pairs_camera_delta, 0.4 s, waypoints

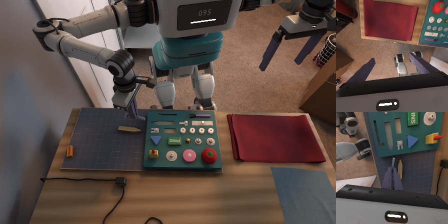R -135 9 747, -1 57 83, -31 78 -54, 5. L 395 -170 660, 0 56 83, -97 19 -13, 128. Camera 702, 0 -56 -83

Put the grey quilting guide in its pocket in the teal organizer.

R: position x=+112 y=-16 z=+24 rotation rx=+0.4 ry=-7.7 rz=-12.6 grip=-5 | L: position x=-1 y=+0 z=+0 rotation rx=-0.1 ry=+0.0 rz=+0.1
